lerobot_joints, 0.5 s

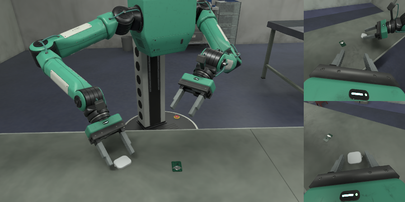R joints 43 74 -56 93 -109 29 8, 676 -522 27, 75 15 -64, 20 -98 1, 66. L joints 59 -10 -54 67 55 -56 167, 670 -295 118, 27 -77 -58, -94 -34 0, 62. Torso joints 512. Camera 1183 -674 483, -78 41 -47, 48 88 -3
{"right_j1.pos": 42.7, "right_j2.pos": 74.4, "right_j3.pos": -55.6, "right_j4.pos": 92.7, "right_j5.pos": -109.4, "right_j6.pos": 28.9, "right_j7.pos": 8.5, "right_grip.pos": 60, "left_j1.pos": 59.5, "left_j2.pos": -10.4, "left_j3.pos": -54.3, "left_j4.pos": 66.6, "left_j5.pos": 54.8, "left_j6.pos": -55.6, "left_j7.pos": 166.6, "left_grip.pos": 56, "t1.pos": 511.6}

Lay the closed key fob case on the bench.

{"right_j1.pos": 43.3, "right_j2.pos": 82.2, "right_j3.pos": -53.4, "right_j4.pos": 100.4, "right_j5.pos": -105.6, "right_j6.pos": 31.5, "right_j7.pos": 9.9, "right_grip.pos": 60, "left_j1.pos": 59.5, "left_j2.pos": -10.4, "left_j3.pos": -54.3, "left_j4.pos": 66.5, "left_j5.pos": 54.8, "left_j6.pos": -55.6, "left_j7.pos": 166.5, "left_grip.pos": 56, "t1.pos": 511.6}
